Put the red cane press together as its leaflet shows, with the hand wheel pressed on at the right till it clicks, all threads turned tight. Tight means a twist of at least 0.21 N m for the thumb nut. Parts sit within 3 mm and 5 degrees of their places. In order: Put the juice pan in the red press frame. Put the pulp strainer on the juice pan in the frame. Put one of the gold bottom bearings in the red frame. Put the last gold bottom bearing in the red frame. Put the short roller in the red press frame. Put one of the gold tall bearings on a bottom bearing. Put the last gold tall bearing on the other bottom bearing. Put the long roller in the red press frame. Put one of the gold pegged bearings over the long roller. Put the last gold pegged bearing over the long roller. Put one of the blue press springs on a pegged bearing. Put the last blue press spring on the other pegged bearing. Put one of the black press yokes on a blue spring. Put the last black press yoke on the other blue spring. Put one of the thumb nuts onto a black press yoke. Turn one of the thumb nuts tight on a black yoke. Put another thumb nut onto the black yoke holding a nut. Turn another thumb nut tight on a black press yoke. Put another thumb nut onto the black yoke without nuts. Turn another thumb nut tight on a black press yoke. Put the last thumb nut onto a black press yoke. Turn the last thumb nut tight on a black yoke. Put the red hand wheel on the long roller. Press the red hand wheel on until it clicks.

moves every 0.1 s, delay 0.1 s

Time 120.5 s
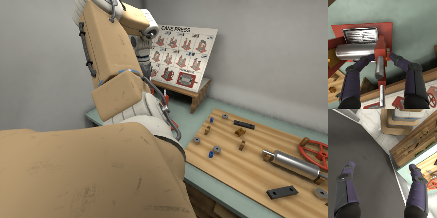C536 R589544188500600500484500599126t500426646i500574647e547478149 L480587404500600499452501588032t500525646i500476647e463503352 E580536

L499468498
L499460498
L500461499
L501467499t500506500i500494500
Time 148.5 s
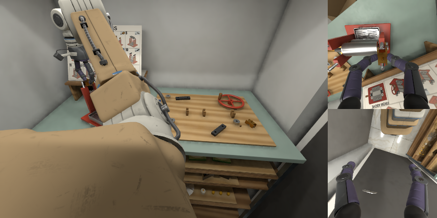C536 R589544188500600500484500599126t500426646i500574647e547478149 L416570401501600499415501552017t500517646i500484646e456507351 E580536

L500501499
L500502498
L500502498
L499502499
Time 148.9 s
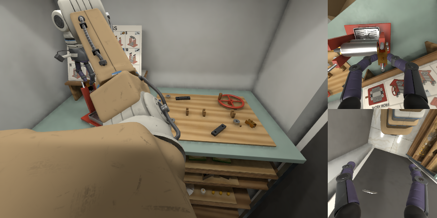C536 R589544188500600500484500599126t500426646i500574647e547478149 L416571401501600499415501552017t500517646i500484646e455507351 E580536

L499503499
L500504498
L500503498
L499503499
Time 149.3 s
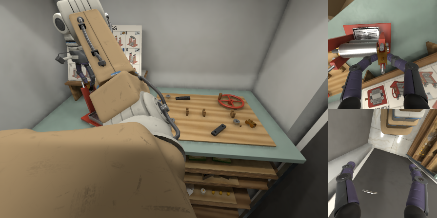C536 R589544188500600500484500599126t500426646i500574647e547478149 L416573401501600499415501552017t500517646i500484646e455507351 E580536

L499503499
L500503499
L500503498
L500503498
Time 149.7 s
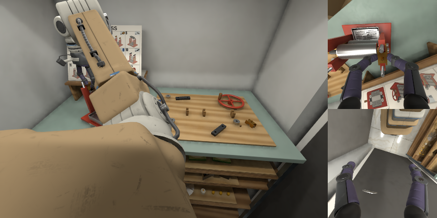C536 R589544188500600500484500599126t500426646i500574647e547478149 L416575401501600499415501552017t500517646i500484646e454508351 E580536

L499503499
L499502499
hold
L500499498
